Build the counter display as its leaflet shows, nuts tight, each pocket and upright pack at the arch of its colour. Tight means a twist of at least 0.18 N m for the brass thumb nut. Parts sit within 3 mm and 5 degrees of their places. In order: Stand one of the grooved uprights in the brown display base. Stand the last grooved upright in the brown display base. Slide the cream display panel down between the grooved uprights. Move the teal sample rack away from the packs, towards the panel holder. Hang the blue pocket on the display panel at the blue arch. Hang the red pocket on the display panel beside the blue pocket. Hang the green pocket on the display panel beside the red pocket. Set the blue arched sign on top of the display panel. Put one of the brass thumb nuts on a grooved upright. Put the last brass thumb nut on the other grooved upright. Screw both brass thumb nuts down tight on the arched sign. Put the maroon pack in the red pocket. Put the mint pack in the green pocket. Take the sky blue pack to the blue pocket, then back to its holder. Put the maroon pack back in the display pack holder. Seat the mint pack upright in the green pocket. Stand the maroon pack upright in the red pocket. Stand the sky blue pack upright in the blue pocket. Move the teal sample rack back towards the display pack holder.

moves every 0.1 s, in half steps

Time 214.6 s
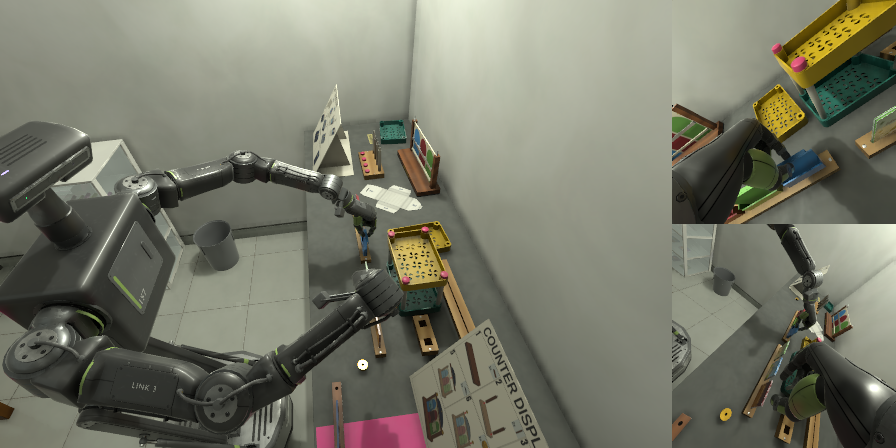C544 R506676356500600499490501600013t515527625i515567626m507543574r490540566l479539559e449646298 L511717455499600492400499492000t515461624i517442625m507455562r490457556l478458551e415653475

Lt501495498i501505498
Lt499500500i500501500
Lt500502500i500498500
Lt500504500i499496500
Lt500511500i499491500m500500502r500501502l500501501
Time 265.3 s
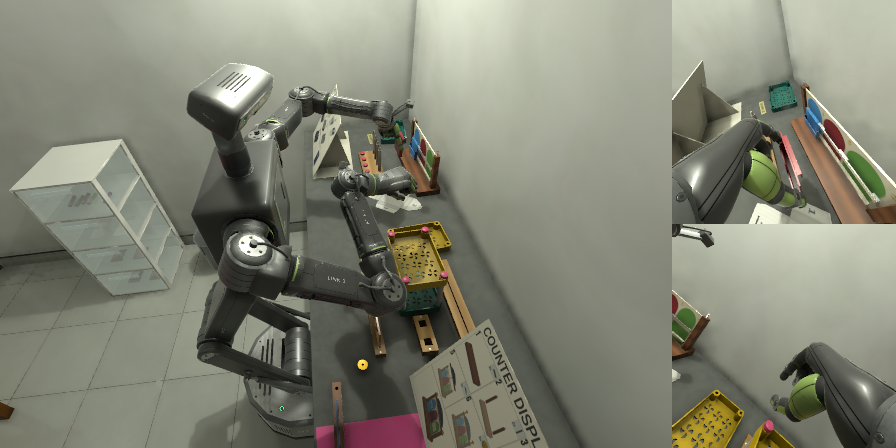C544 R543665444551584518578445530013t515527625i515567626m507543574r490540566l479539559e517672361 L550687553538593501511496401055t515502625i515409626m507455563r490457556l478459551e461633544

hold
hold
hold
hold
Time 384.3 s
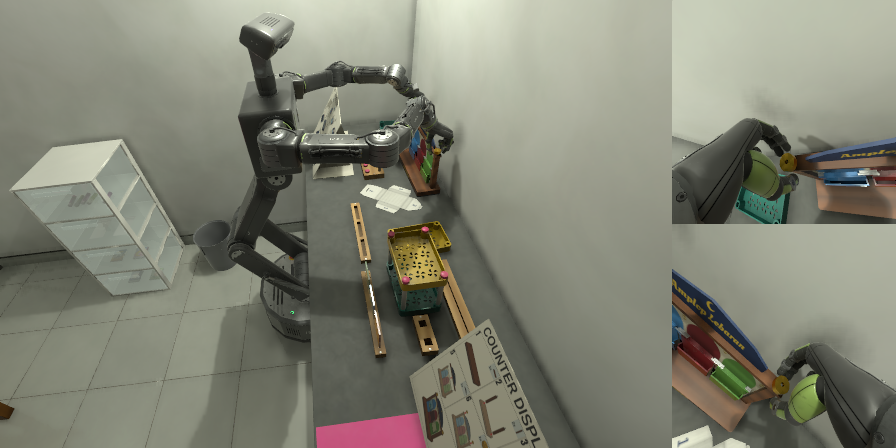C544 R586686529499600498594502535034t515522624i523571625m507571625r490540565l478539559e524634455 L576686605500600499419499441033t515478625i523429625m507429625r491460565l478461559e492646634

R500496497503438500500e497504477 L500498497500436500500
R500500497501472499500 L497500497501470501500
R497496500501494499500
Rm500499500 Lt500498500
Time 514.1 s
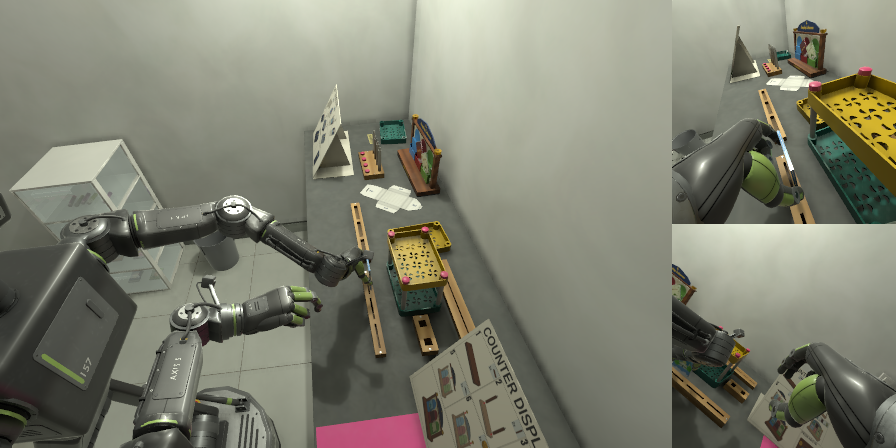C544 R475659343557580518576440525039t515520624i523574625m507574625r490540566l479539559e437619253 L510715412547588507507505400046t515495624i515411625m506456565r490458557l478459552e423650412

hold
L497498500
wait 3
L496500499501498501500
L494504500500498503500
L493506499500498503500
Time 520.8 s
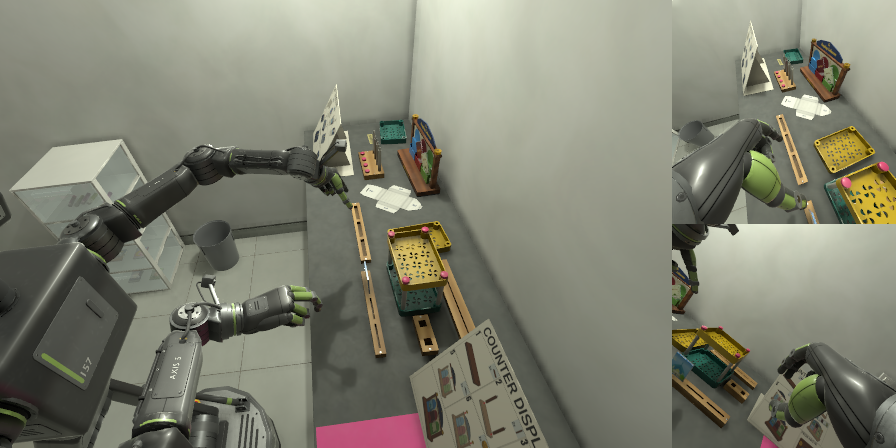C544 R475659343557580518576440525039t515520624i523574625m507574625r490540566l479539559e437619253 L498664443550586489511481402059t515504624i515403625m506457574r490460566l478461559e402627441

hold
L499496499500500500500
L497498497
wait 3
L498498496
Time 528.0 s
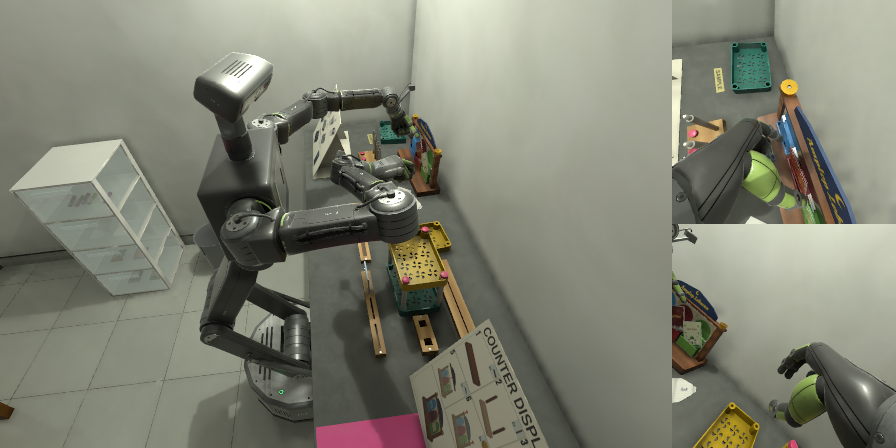C544 R541666460551584519578445530039t515520624i523574625m507574625r490540566l479539559e523622373 L571697578557574463510449414055t515501625i515406626m506457574r490460565l479461559e472641553

L510510493506492503500t500495500i500505500m500500498r500500499l500500499
L510510493504494501500t499503499i500497499m500500502r500500501l500500501
L507508493t500501500i500498500
L504508493
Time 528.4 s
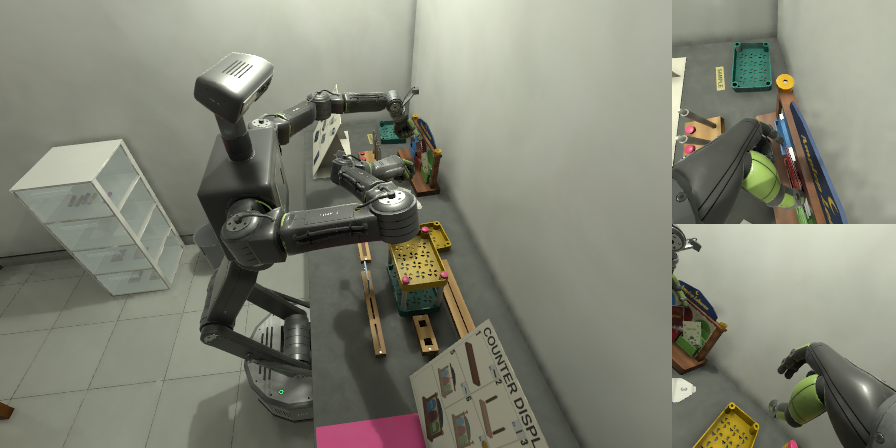C544 R541666460551584519578445530039t515520624i523574625m507574625r490540566l479539559e523622373 L573700577557575468514452413053t515500625i515407625m506457574r490460566l479461559e475642552

L504506493
L506506494
L506504494
L503502494
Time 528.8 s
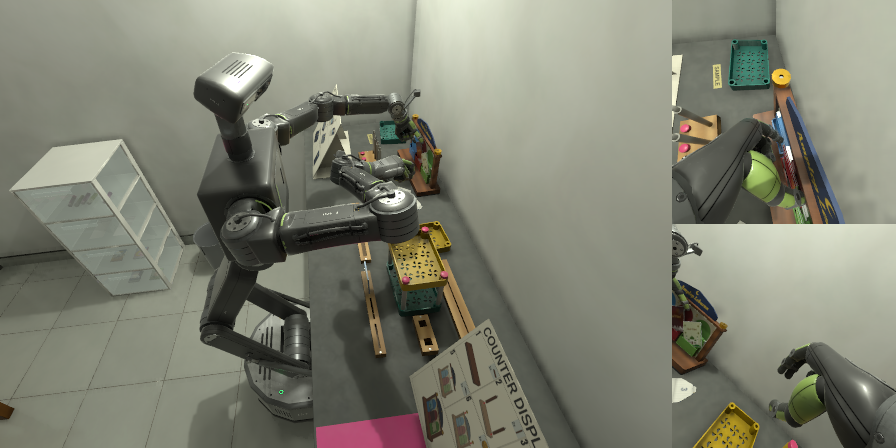C544 R541666460551584519578445530039t515520624i523574625m507574625r490540566l479539559e523622373 L575702576557575468514452413054t515500625i515406626m506456575r490460566l479461559e477643550

hold
hold
L497500494i500501500
Lt500495501i500505501m500500498r500500498l500500499
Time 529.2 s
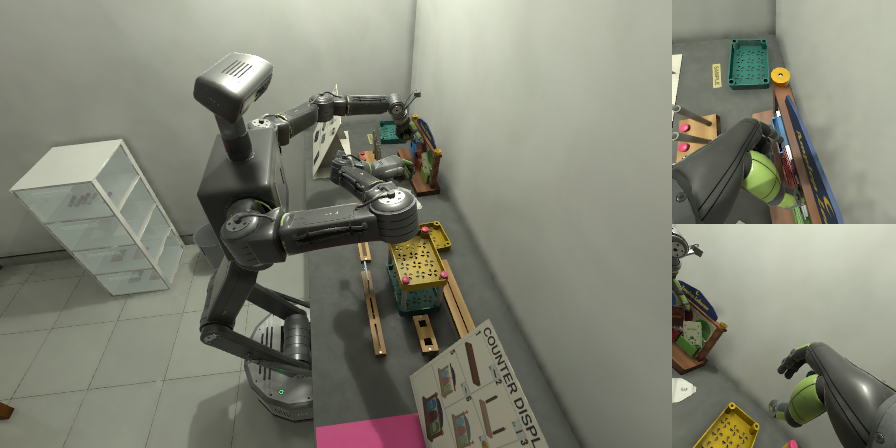C544 R541666460551584519578445530039t515520624i523574625m507574625r490540566l479539559e523622373 L575702576558575468514452413053t515500625i515407626m506456574r490460566l479461559e477643550

Lt500494501i500506501m500500497r500500497l501500497
L498500496t500494500m500500497
L498500496i500503500m500500497r500500497
L498502493m500500497r500500497l500500498
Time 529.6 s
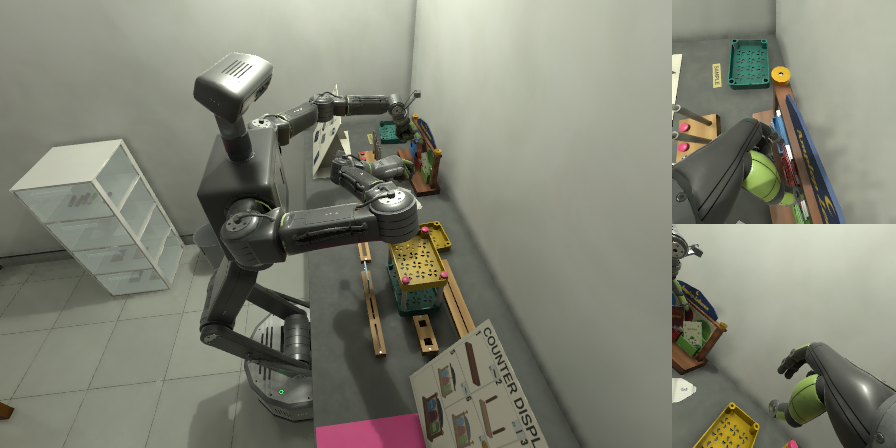C544 R541666460551584519578445530039t515520624i523574625m507574625r490540566l479539559e523622373 L575702576558575468514452413047t515496625i515410626m506456571r490460562l479461557e477644550

Lt500497500i500504500m500500497l500500498
Lt500496500m500500497r500500497l500500498
Li500505500m500500497l500499498
Lt499495500m500500497r500499498
hold
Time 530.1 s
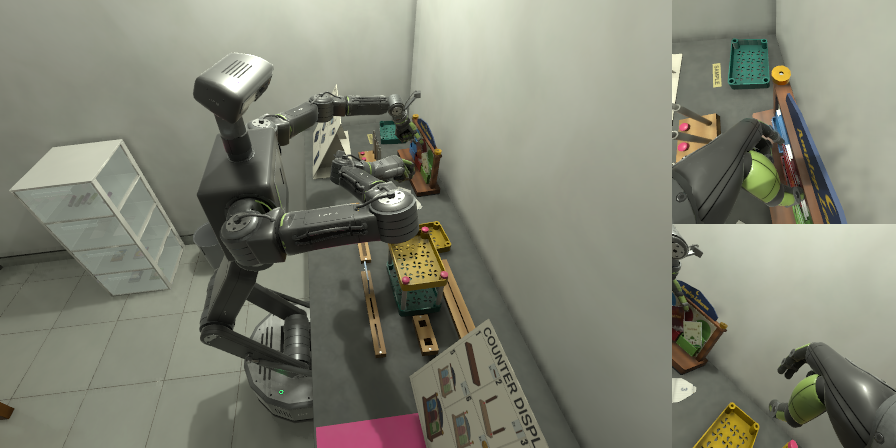C544 R541666460551584519578445530039t515520624i523574625m507574625r490540566l479539559e523622373 L575703576558575468514452413047t516496625i515411626m506456566r490459559l479460553e477644550

Lt500494500i500505500m500499498l500499499
Lr499499499
Li500506500l500499499
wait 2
L497498497501502499500
L494498497501502496500
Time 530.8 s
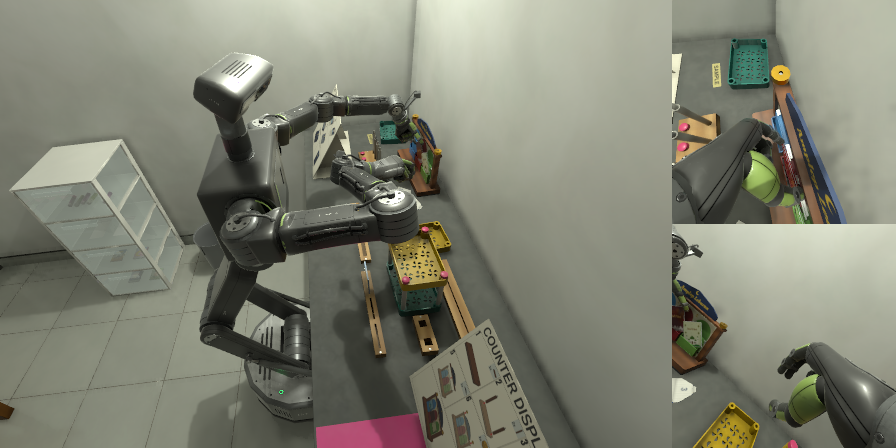C544 R541666460551584519578445530039t515520624i523574625m507574625r490540566l479539559e523622373 L575703576558575468514453413047t516496625i515411626m506455565r490458558l478459552e476644550

L493496499500500494500
L490494499500500494500
L490492499501500493500
L490490502501500490500
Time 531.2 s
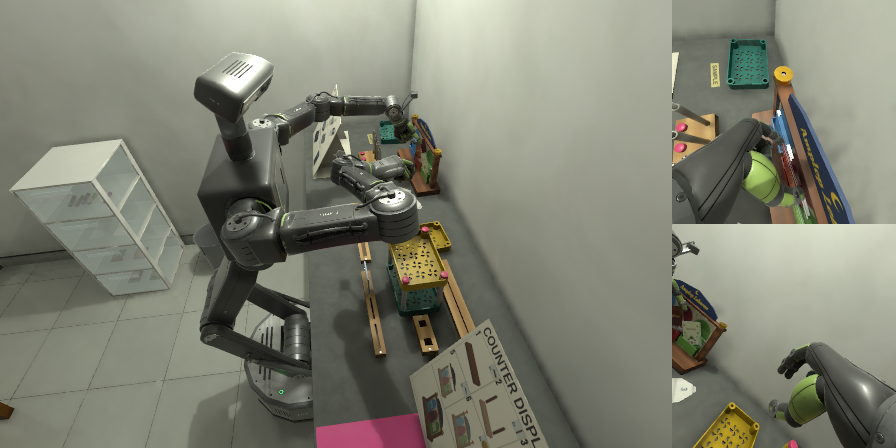C544 R541666460551584519578445530039t515520624i523574625m507574625r490540566l479539559e523622373 L574702576561573468512452413047t516496625i515411626m506455565r490458558l478459552e473644553

L489490503501500490500
L487488505501500490500
L487486505501500490500
L489484506501500490500
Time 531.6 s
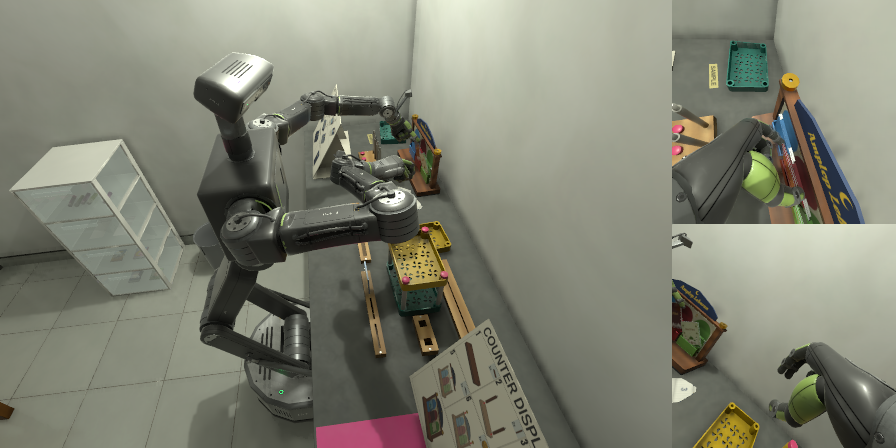C544 R541666460551584519578445530039t515520624i523574625m507574625r490540566l479539559e523622373 L572700577566568469508452412047t516496625i515411626m506455565r490458558l478459552e467644555

L487484507501500490500
L486482509501500487500
L486482509501500487500
L483480509501500487500
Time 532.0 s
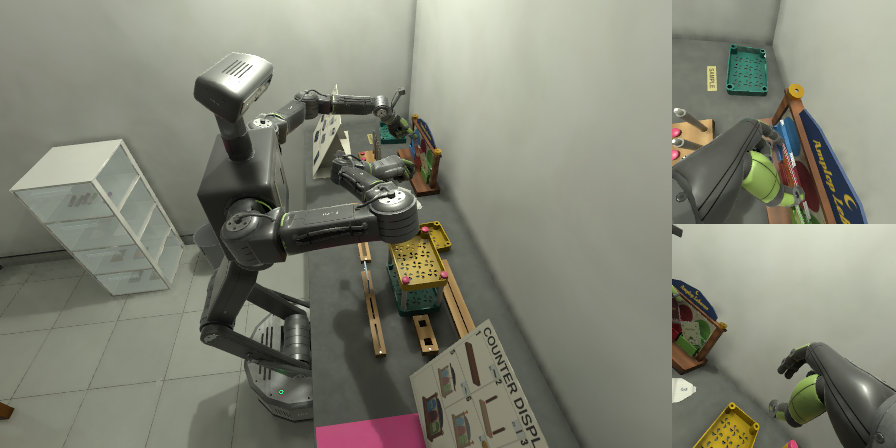C544 R541666460551584519578445530039t515520624i523574625m507574625r490540566l479539559e523622373 L570697579572563470504453412047t516496625i515411626m506455565r490458558l478459552e462643558

L478478506501500490500
L472478504501500493500
L472482501
L473486499
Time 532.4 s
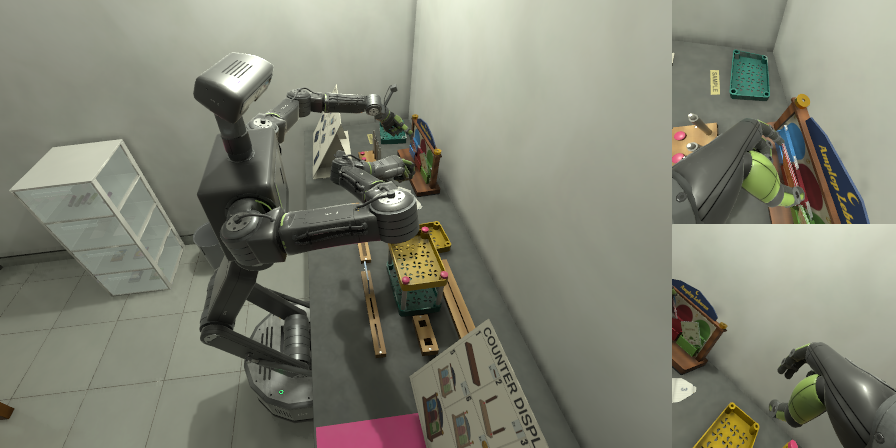C544 R541666460551584519578445530039t515520624i523574625m507574625r490540566l479539559e523622373 L565693581575559470502453412047t516496625i515411626m506455565r490458558l478459552e454642560

L483490498
hold
hold
hold
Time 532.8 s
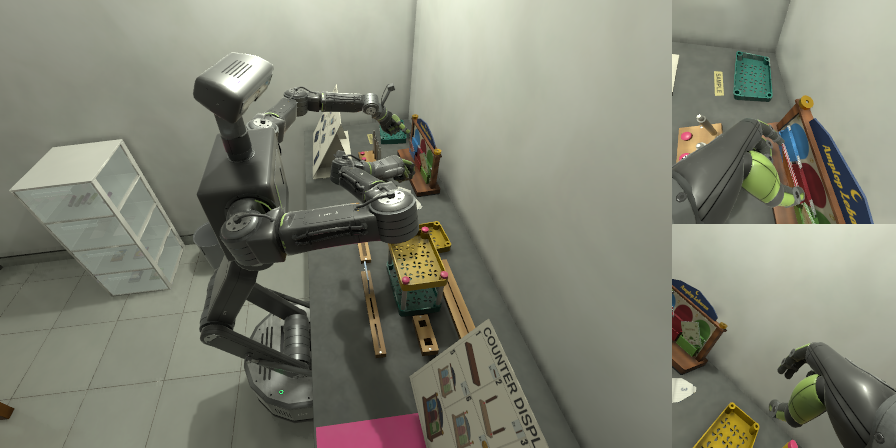C544 R541666460551584519578445530039t515520624i523574625m507574625r490540566l479539559e523622372 L563692581575559470501453412047t516496625i515411626m506455565r490458558l478459552e452641561

L496486502
L490472507
L486452514
L485434516
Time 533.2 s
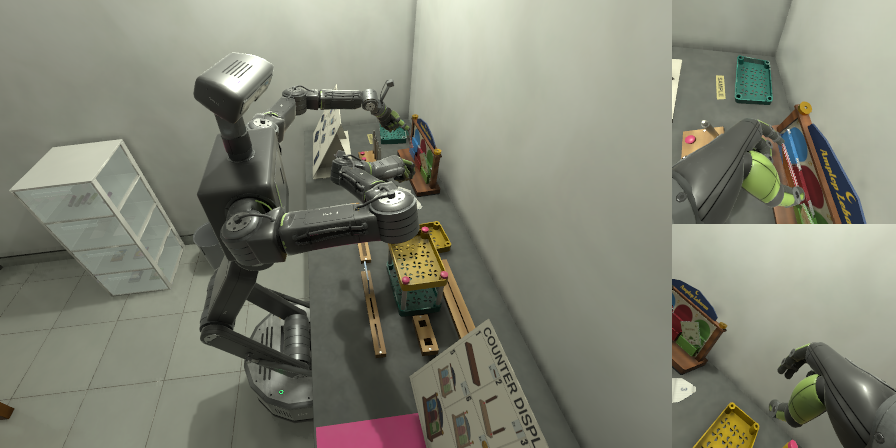C544 R541666460551584519578445530039t515520624i523574625m507574625r490540566l479539559e523622372 L561685584575559470502453412047t516496625i515411626m506455565r490458558l478459552e450639562

L490422507
L498420496e506476503
L505422486e513480498
L509424479e517486497
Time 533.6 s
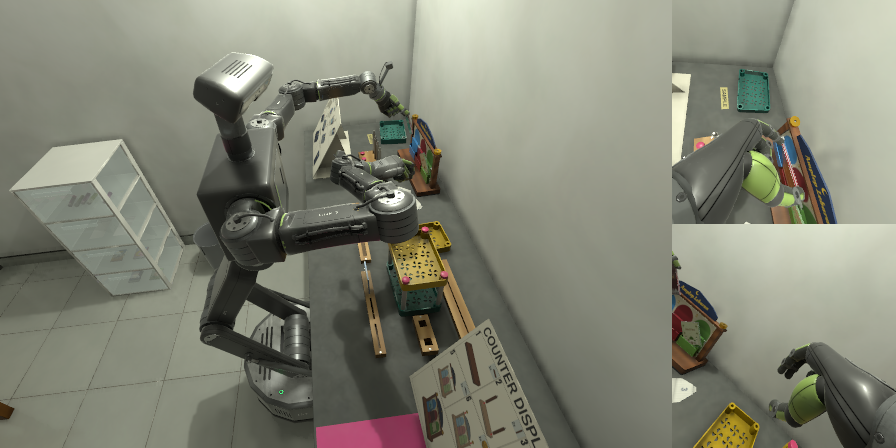C544 R541666460551584519578445530039t515520624i523574625m507574625r490540566l479539559e523622372 L561670584575559470502453412047t516496625i515411626m506455565r490458558l478459552e450635562

L508444480
L505462489
L500482494
hold
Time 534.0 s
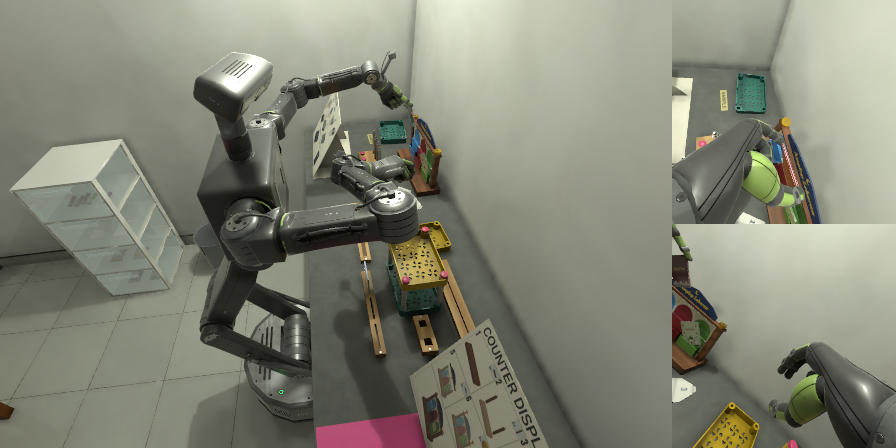C544 R541666460551584519578445530039t515520624i523574625m507574625r490540566l479539559e523622373 L563662581575559470502453412047t516496625i515411626m506455565r490458558l478459552e452634561

hold
hold
hold
B498497500
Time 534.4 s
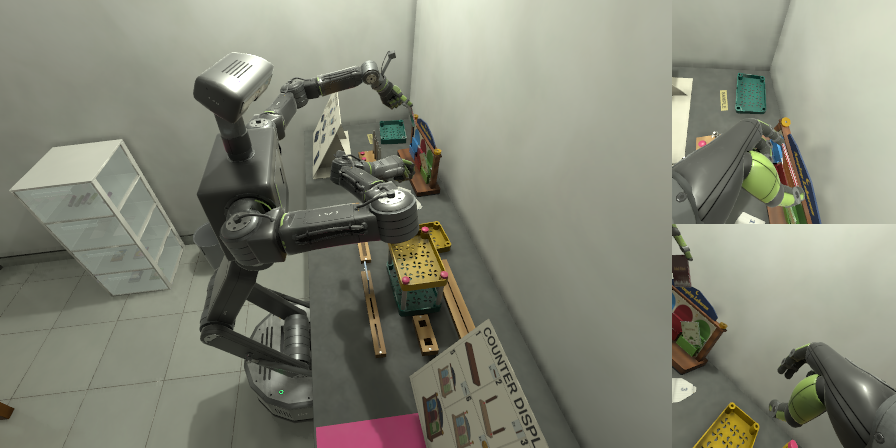C544 R541666460551584519578445530039t515520624i523574625m507574625r490540566l479539559e523622373 L563662581575559470502453412047t516496625i515411626m506455565r490458558l478459552e452634561

Lt499494500r500499499 B495491500
B491485500
B488479500
B484473500
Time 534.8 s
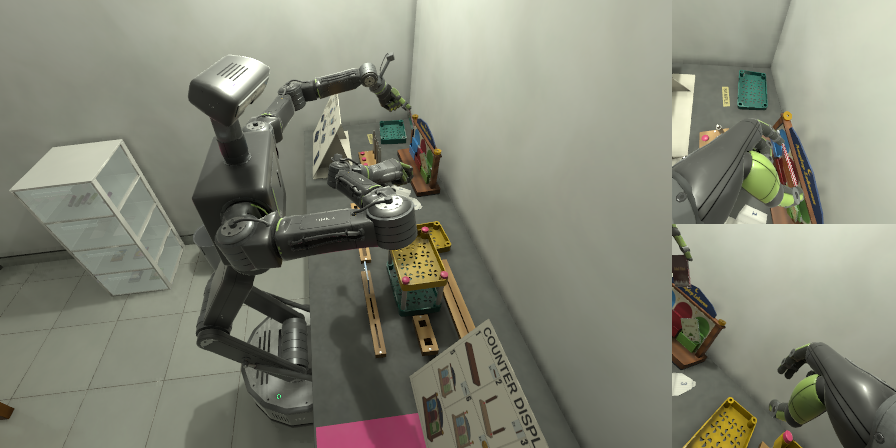C544 R539666454551584519578445530039t515520624i523574625m507574625r490540566l479539559e520622366 L560662575575559470501453412047t515496624i515411626m506455565r490458557l478459552e449634555

B481467500
B478462499
B476458499
B473453500
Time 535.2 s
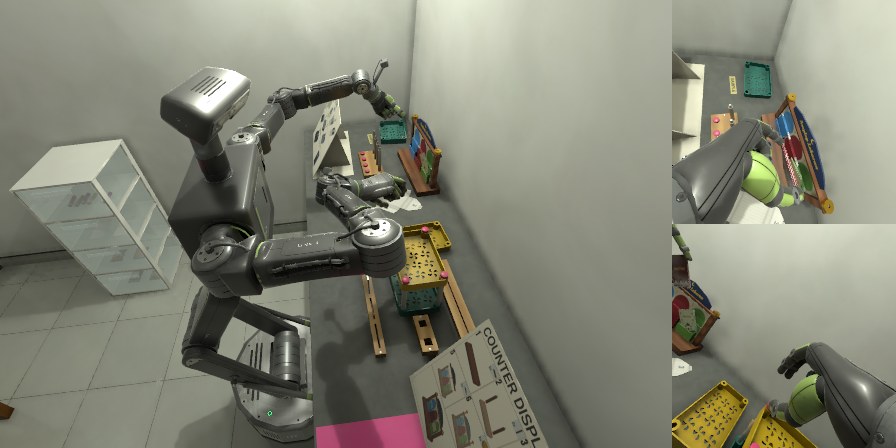C544 R531666437552584519578445530039t515520624i523574625m507574625r490540566l479539559e512622349 L552662558575559470501453412047t514496624i515411626m506455565r490458557l478459552e441634538

B471450500
B469446500
B467444499
Lt501494500 B466441499
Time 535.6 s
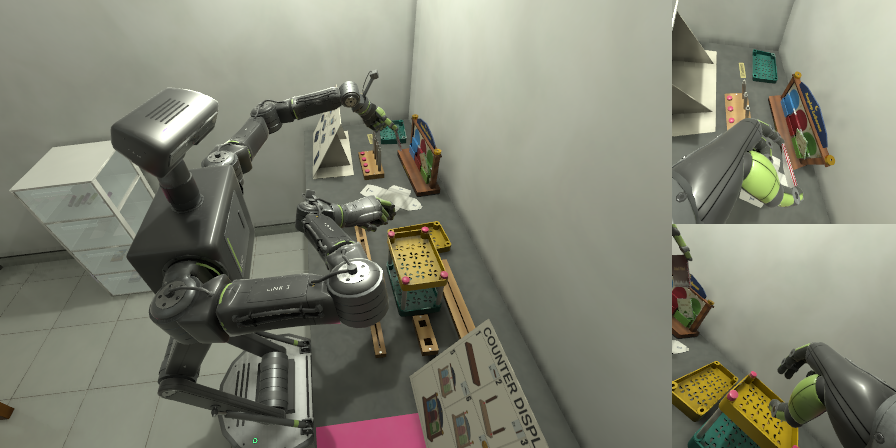C544 R520666412551584519578445530039t515520624i523574625m507574625r490540566l479539559e501622324 L541662533575559470501453412047t514496624i515411626m506455565r490458557l478459552e430634513

L498496496 B466440500
B465438500
B464438500
B464439499
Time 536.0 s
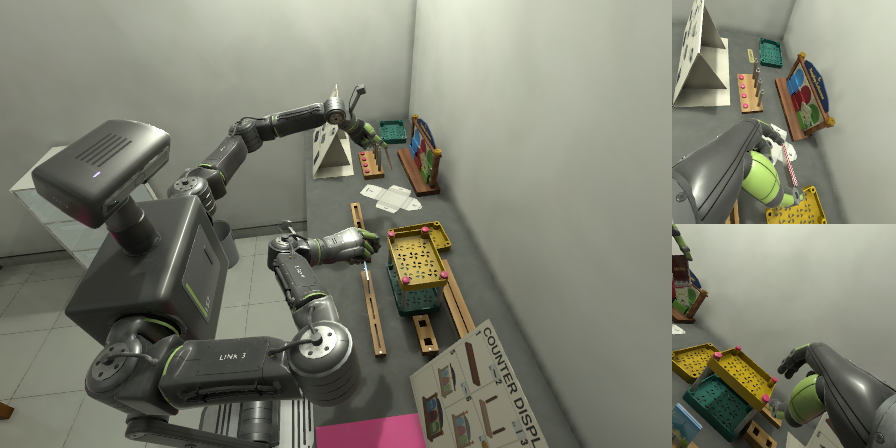C544 R507666384551584519578445530039t515520624i523574625m507574625r490540566l479539559e488622296 L529662504575559470501453412047t515496624i515411626m506455565r490458557l478459552e418634485

B464439499
B466441499
B467442500
B469446500
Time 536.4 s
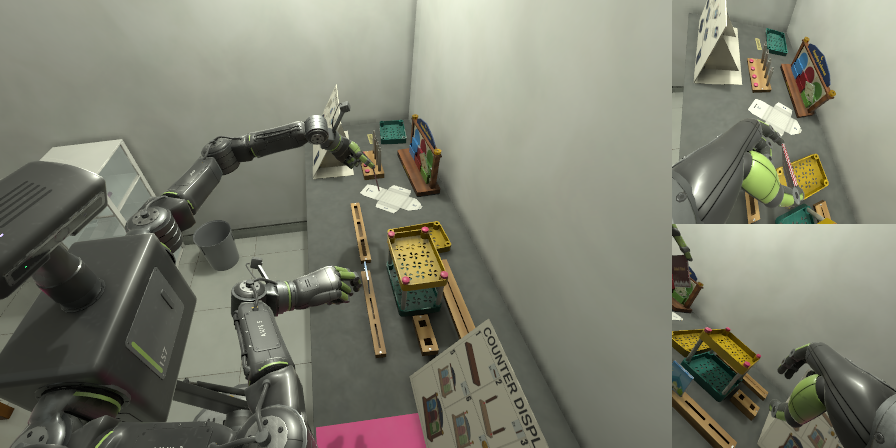C544 R494665356552583519578445529039t515520624i523574625m507574625r490540566l479539559e475622268 L516662476575559470501453412047t515496624i515411626m506455565r490458557l478459552e406634458

B470449500
B472453500
B475457500
B478461499
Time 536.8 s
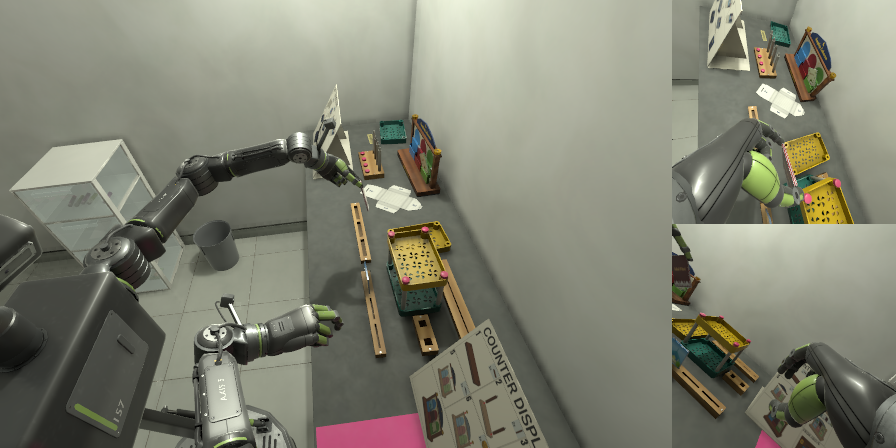C544 R484666334552583519578445530039t515520624i523574625m507574625r490540566l479539559e465622246 L506662454575559470501453412047t515496624i515411626m506455565r490458557l478459552e395634435

B481467499
B484472500
Lt502494500i500505500 B487478500
B490483500
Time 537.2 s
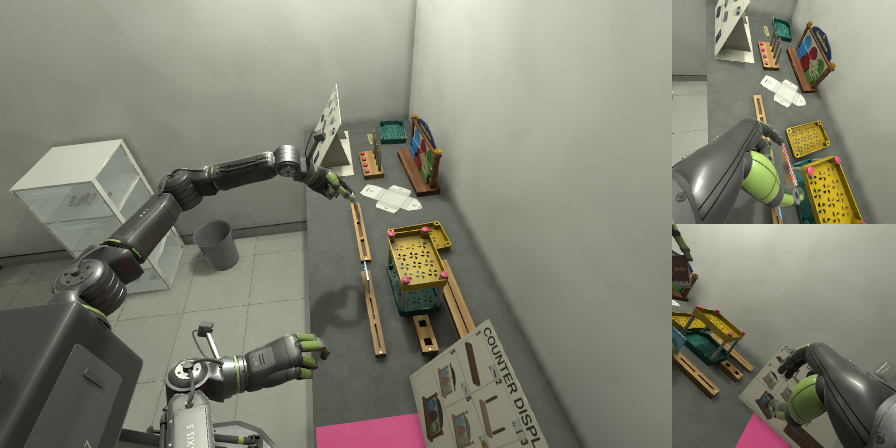C544 R478666320552583519578445529039t515520624i523574625m507574625r490540566l479539559e459622233 L500662440575559470501453412047t515496624i515411626m506455565r490458557l478459552e390634422

B494490500
B498496500
hold
Lt499494501
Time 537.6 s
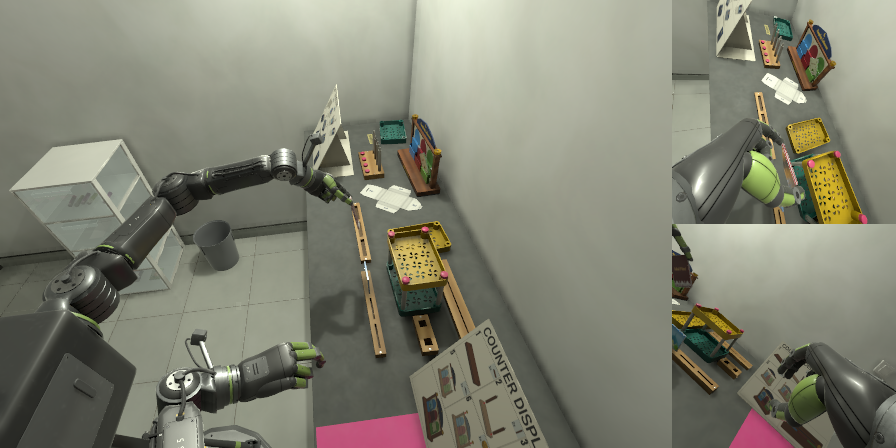C544 R477666317552584519578445529039t515520624i523574625m507574625r490540566l479539559e457622230 L499662438575559470501453412047t516495624i515411625m506455565r490458557l478459552e388634419

hold
Lt499492500i500508500
hold
hold
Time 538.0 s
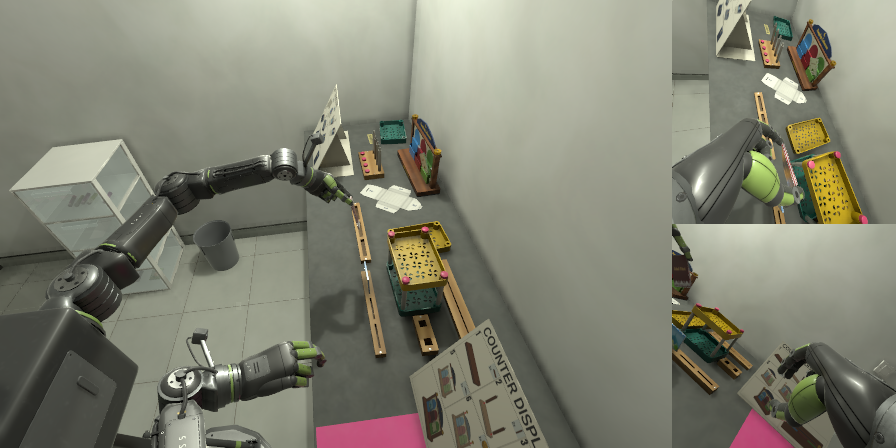C544 R477666317552584519578445529039t515520624i523574625m507574625r490540566l479539559e458622230 L499662438575559470501453412047t515495624i515411625m506455565r490458557l478459552e388634419

hold
hold
hold
L495506485501500501500
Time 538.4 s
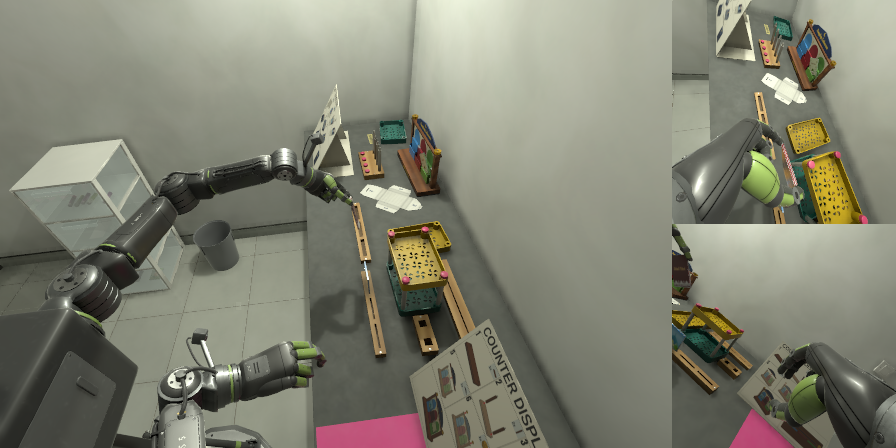C544 R477666317552584519578445529039t515520624i523574625m507574625r490540566l479539559e458622230 L499662438575559470501453412047t515495624i514411625m506455565r490458557l478459552e388634419

L494516469504500501500
L493532449507498504500
L493546429510498507500
L491556417513500507500
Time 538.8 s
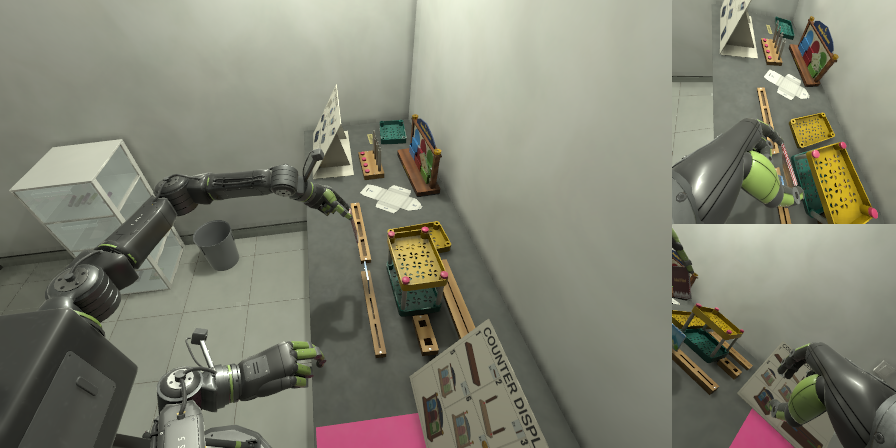C544 R477666317552584519578445529039t515520624i523574625m507574625r490540566l479539559e458622230 L498670428573563473503458410047t515495624i514411625m506455565r490458557l478459552e388635419

L492560412513500507500
L491560411513498507500
L491558411513498507500
L494558414512498508500e545514485
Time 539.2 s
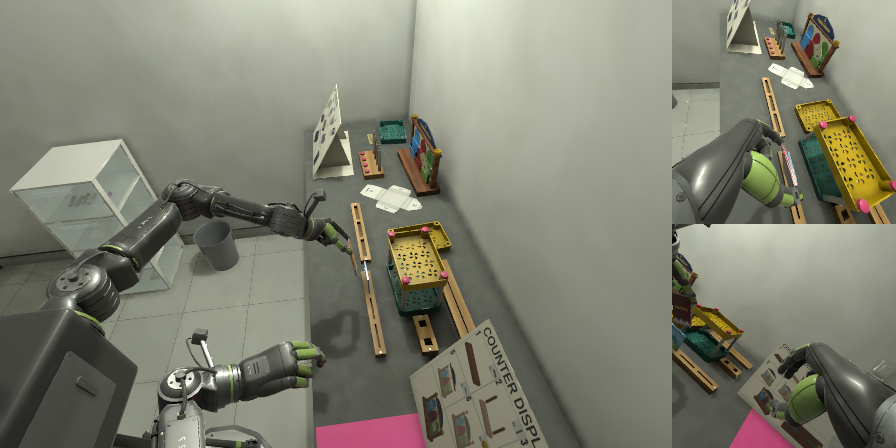C544 R477666317552584519578445529039t515520624i523574625m507574625r490540566l479539559e458622230 L496683409570569480506467406047t515495624i514411625m506455565r490458557l478459552e392639418

L501560418513498510500
L519556430519498509500
L538556442523498514500
L554550458526498516500
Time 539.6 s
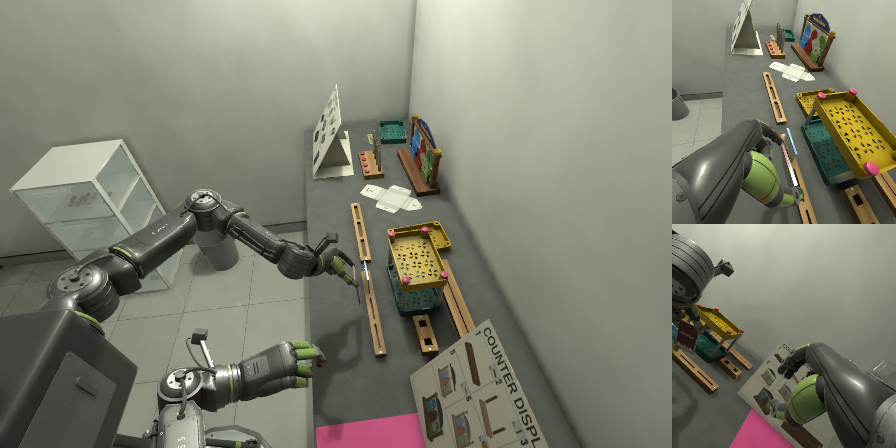C544 R477666317552584519578445529039t515520624i523574625m507574625r490540566l479539559e458622230 L500697394564576491509480402047t515495624i514411625m506455565r490458557l478459552e408644411

L560544469526498516500
L548530479520498511500
L531516488513498507500
L513506495507500504500e524500478
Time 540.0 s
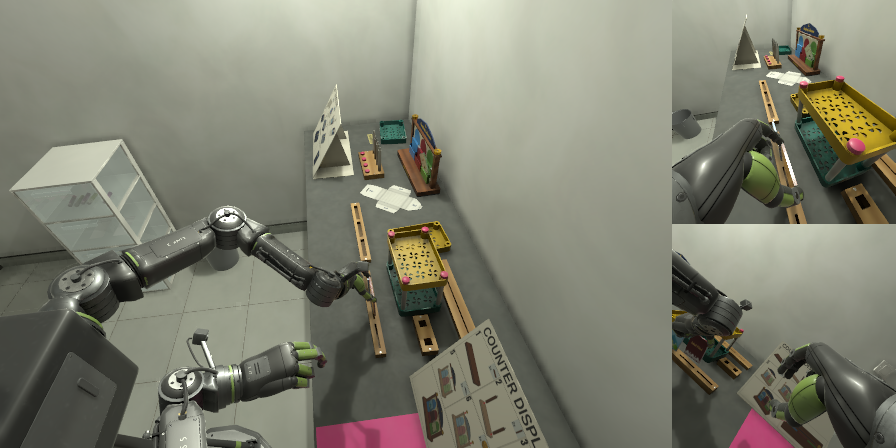C544 R477666317552584519578445529039t515520624i523574625m507574625r490540566l479539559e458622230 L511705390557582504512496401047t515495624i514411625m506455565r490458557l478459552e422649399

hold
hold
L497496497
L498496496
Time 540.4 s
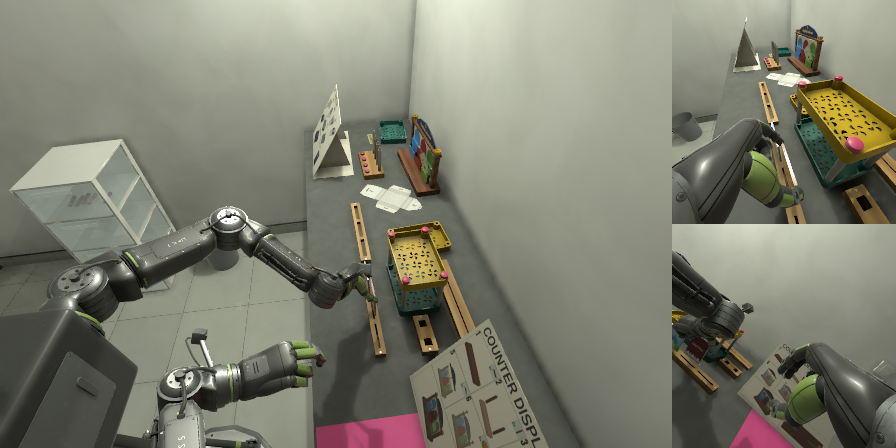C544 R477666317552584519578445529039t515520624i523574625m507574625r490540566l479539559e458622230 L511706390556583504512498401047t515495624i514411625m506455565r490458557l478459552e423648398

L500496483
L501496470
L499496460500498500500
L500496456
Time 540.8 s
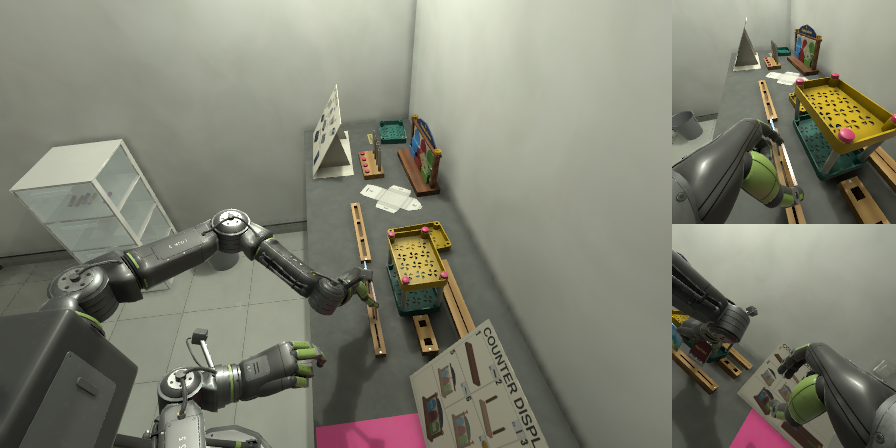C544 R477666317552584519578445529039t515520624i523574625m507574625r490540566l479539559e458622230 L512706384556583505512497401047t515495624i514411625m506455565r490458557l478459552e426649395

L500496453
L500496453
L500498453500500503500e522498474
L500498456
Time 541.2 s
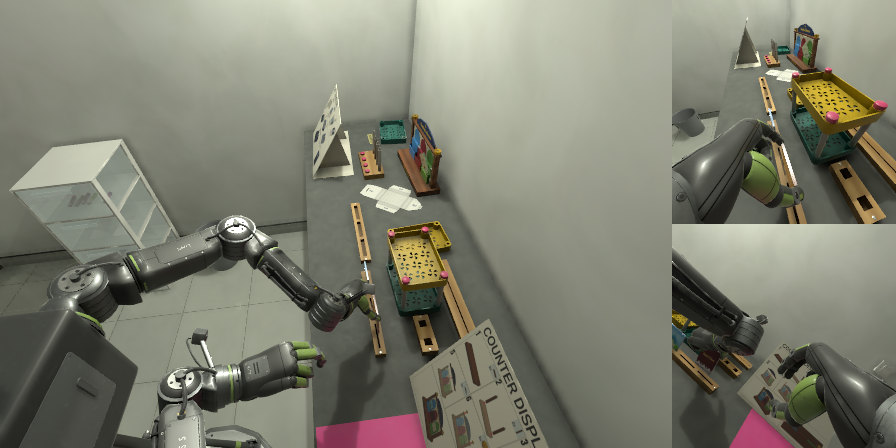C544 R477666317552584519578445529039t515520624i523574625m507574625r490540566l479539559e458622230 L512706375555583505512497401047t515495624i514411625m506455565r490458557l478459552e430649391

L500496459
L499496466
L500496480
hold
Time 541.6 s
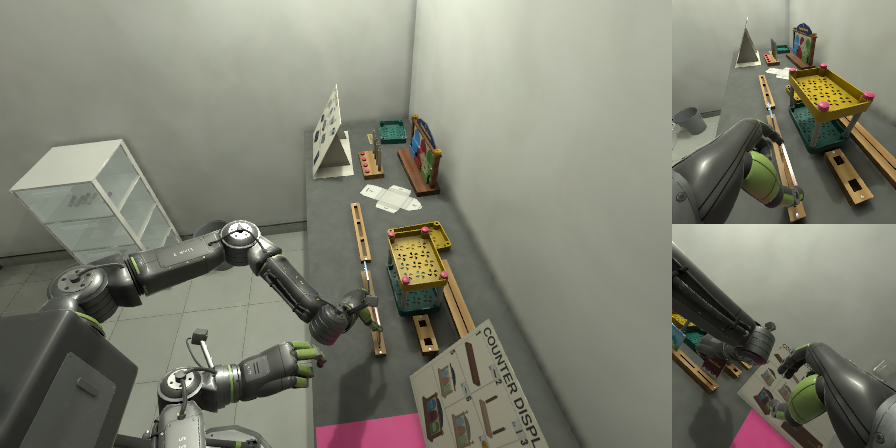C544 R477666317552584519578445529039t515520624i523574625m507574625r490540566l479539559e458622230 L513705368555583505513497401047t515495624i514411625m506455565r490458557l478459552e432650387

hold
hold
L499500499
L497504497
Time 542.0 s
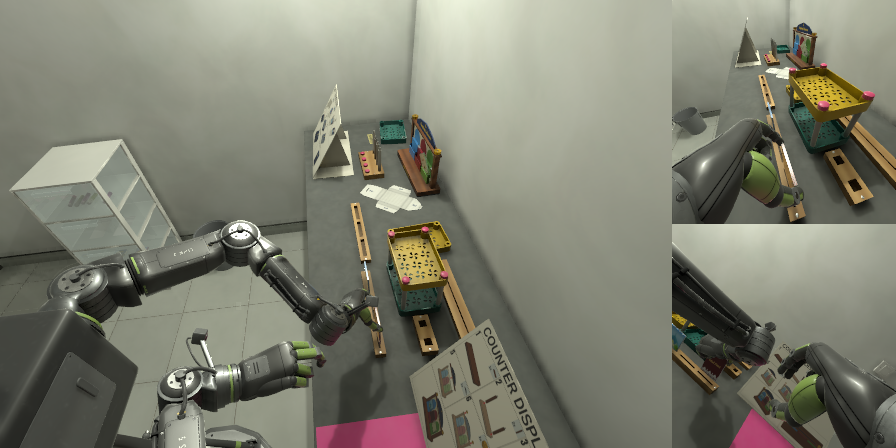C544 R477666317552584519578445529039t515520624i523574625m507574625r490540566l479539559e458622230 L513706369555583505513497401047t515495624i514411625m506455565r490458557l478459552e432650387

L497506497
L500506497499500501500
L500506497t499492500i501508500
L497504497
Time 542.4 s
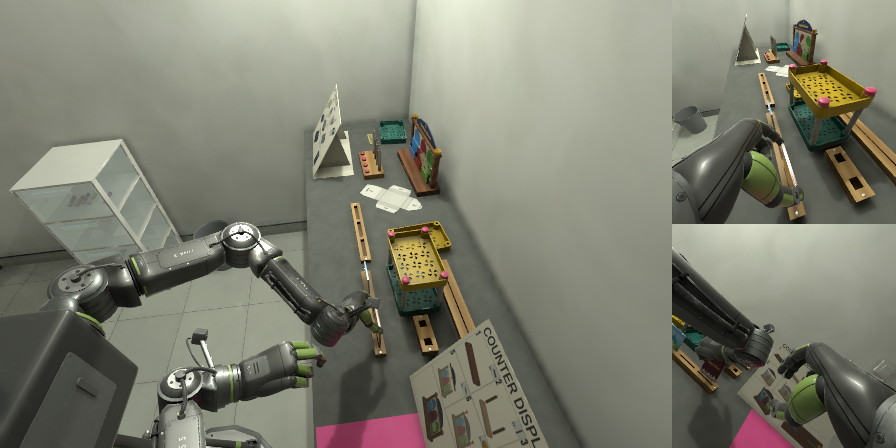C544 R477666317552584519578445529039t515520624i523574625m507574625r490540566l479539559e458622230 L513708368554584504513497401047t515495624i515411625m506455565r490458557l478459552e433651386

hold
hold
L499498499
hold
hold
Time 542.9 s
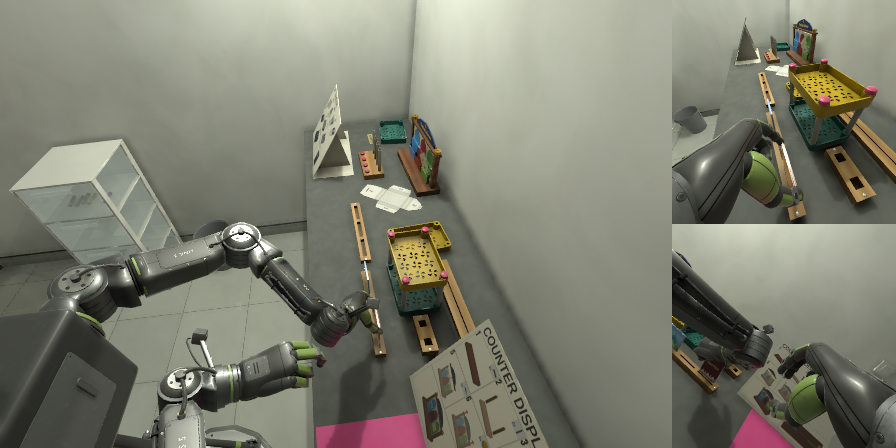C544 R477666317552584519578445529039t515520624i523574625m507574625r490540566l479539559e458622230 L513708368554584504513497401047t514495624i515411625m506455565r490458557l478459552e433651386

L499498499
L500500497503498500500
L498504496t502492500
L497506497
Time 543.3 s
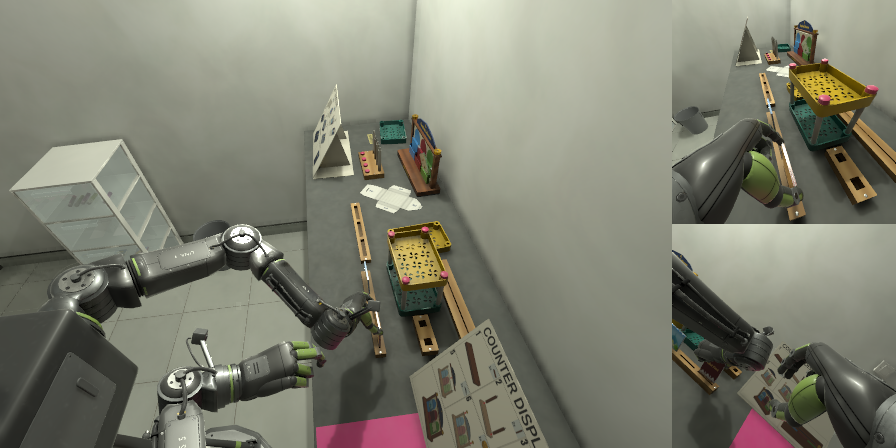C544 R477666317552584519578445529039t515520624i523574625m507574625r490540566l479539559e458622230 L513709368554584506514498401047t515495624i515412625m506455565r490458557l478459552e433652385

L499504501
L497500503
L497498503
L497498503
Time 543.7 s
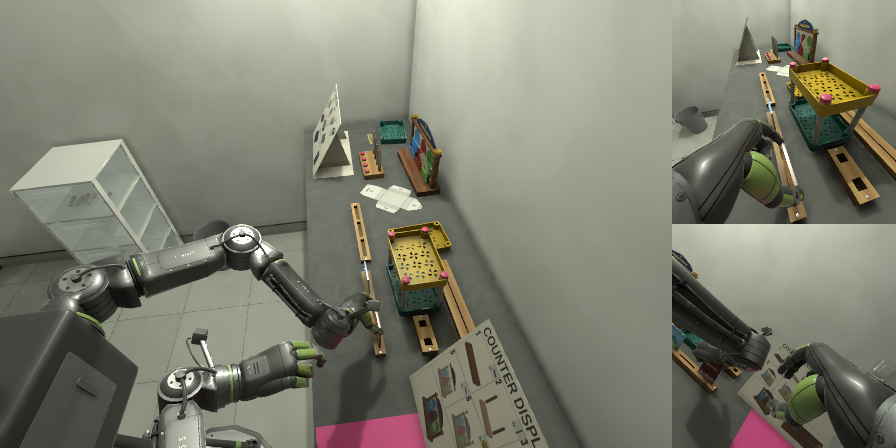C544 R477666317552584519578445529039t515520624i523574625m507574625r490540566l479539559e458622230 L513710369554584506513498401047t515495624i515412625m506455565r490458557l478459552e433652386

L499500499503500500500
L498502493506500500500
L498502490508500500500
L498502490510500501500
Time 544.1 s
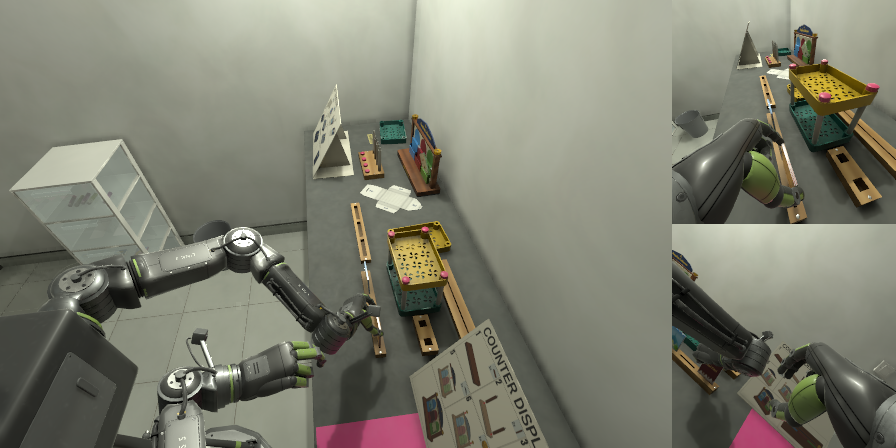C544 R477666317552584519578445529039t515520624i523574625m507574625r490540566l479539559e458622230 L513711368554584509513502401047t515495624i515412625m506455565r490458557l478459552e434653384

L498502490507500501500
L498502493506500500500
L498500496506500500500
L498498496503500500500
